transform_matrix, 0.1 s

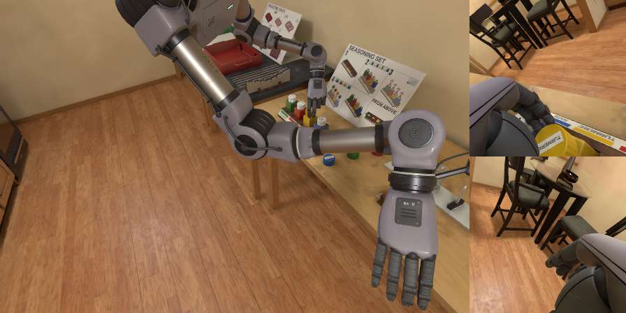R 576 -420 323, 13 -4 -99, -2 -100 3, 96, tips 15 -12 123, 26 105 124, 5 106 125, -16 106 122, -40 102 103. L 270 363 109, -1 0 -100, -18 98 1, 53, tips 15 -12 124, 24 -80 125, 5 -80 125, -12 -42 61, -27 -39 56. Base. Camera 447 -735 809, -36 67 -64, 92 37 -13
right matrix: 0.991 -0.025 0.130 0.576 -0.020 -0.999 -0.035 -0.420 0.131 0.032 -0.991 0.323; gripper: 0.096; thumb: 0.015 -0.012 0.123; index: 0.026 0.105 0.124; middle: 0.005 0.106 0.125; ring: -0.016 0.106 0.122; little: -0.040 0.102 0.103
left matrix: -0.984 -0.178 -0.009 0.270 -0.178 0.984 0.004 0.363 0.009 0.005 -1.000 0.109; gripper: 0.053; thumb: 0.015 -0.012 0.124; index: 0.024 -0.080 0.125; middle: 0.005 -0.080 0.125; ring: -0.012 -0.042 0.061; little: -0.027 -0.039 0.056
base: 0.000 0.000 0.000

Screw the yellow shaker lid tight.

right matrix: 0.991 -0.025 0.130 0.576 -0.020 -0.999 -0.036 -0.420 0.131 0.033 -0.991 0.323
left matrix: -0.769 -0.640 -0.005 0.269 -0.640 0.769 -0.008 0.361 0.009 -0.003 -1.000 0.109; gripper: 0.052; thumb: 0.015 -0.013 0.124; index: 0.023 -0.080 0.125; ring: -0.012 -0.040 0.065; little: -0.027 -0.038 0.060
